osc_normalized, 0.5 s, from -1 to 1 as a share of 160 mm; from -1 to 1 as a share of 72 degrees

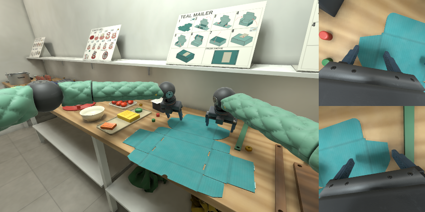R 1072 -138 836, 42 4 -90, -1 -100 -5, 110. L 1074 114 835, 42 -4 -91, -1 -100 4, 72. Base. Camera 364 -185 1229, 80 46 -39, 48 -88 -3

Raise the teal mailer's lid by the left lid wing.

[0.001, 0.002, -0.114, -0.002, 0.003, 0.000, -1.00, 0.003, 0.024, -0.109, -0.018, -0.003, 0.000, -0.30, 0.000, 0.000, 0.000]
